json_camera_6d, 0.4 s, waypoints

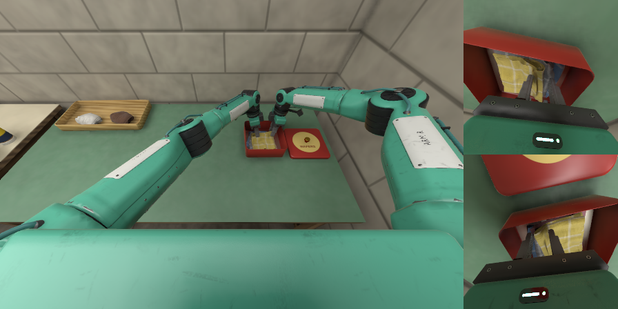R 221 -125 845, -11 64 76, 0 77 -64, 33. L 139 -121 844, 28 63 73, 0 -76 65, 33. Base. Head 0 54. Camera 665, 0 -58 -82
{"right": {"position": [0.221, -0.125, 0.845], "rotation": [0.994, 0.072, 0.082, -0.002, 0.765, -0.644], "gripper": 0.033}, "left": {"position": [0.139, -0.121, 0.844], "rotation": [-0.961, 0.177, 0.212, 0.005, -0.756, 0.655], "gripper": 0.033}, "base": [0.000, 0.000, 0.000], "head": [0.002, 0.949]}

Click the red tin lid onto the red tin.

{"right": {"position": [0.221, -0.127, 0.846], "rotation": [0.995, 0.066, 0.073, -0.003, 0.761, -0.649], "gripper": 0.033}, "left": {"position": [0.139, -0.123, 0.846], "rotation": [-0.961, 0.183, 0.206, 0.000, -0.748, 0.663], "gripper": 0.033}, "base": [0.000, 0.001, 0.000], "head": [0.003, 0.948]}
